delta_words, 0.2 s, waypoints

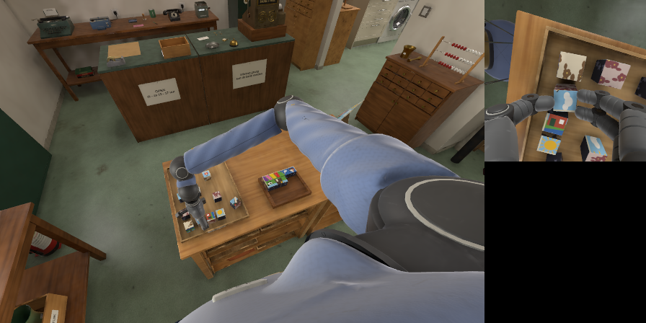R -203 914 398, 0 100 0, -56 0 83, 33, tips 0 -29 159, 15 27 160, -15 27 160. Base. Head -28 50. Camera 958, 0 77 64, 100 0 0

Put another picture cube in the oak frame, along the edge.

R down 1 close 4t500500499i500498499m500497499 B500500500 E500500
